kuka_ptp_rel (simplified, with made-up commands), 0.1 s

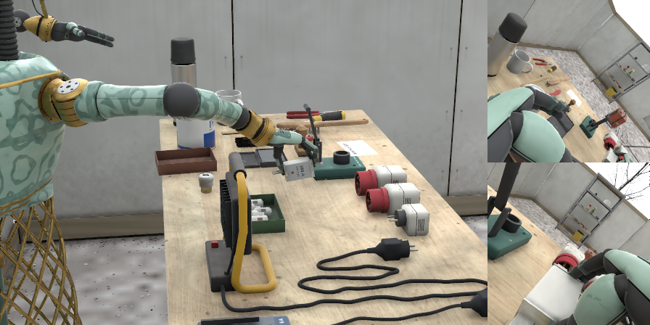R joints 114 72 43 90 35 44 -82, 483 -453 85, 31 -9 -95, 68 -67 29, 57, tips 12 6 105, 18 77 107, 3 74 105. L joints 144 75 59 129 118 25 -83, 368 76 343, -1 -99 -11, -95 -3 32, 81, tips 13 10 103, 18 -89 104, 3 -89 105. Torso joints 748. Camera -959 -1463 718, 73 59 -33, 63 -78 -2

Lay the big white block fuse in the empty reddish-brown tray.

R: PTP_REL {A1 -0.74, A2 -2.59, A3 0.46, A4 3.50, A5 -1.10, A6 4.20, A7 4.12}
R: GRIP(41.9)
L: PTP_REL {A1 0.03, A2 -0.09, A3 -0.03, A4 0.02, A5 -0.10, A6 -0.06, A7 0.14}
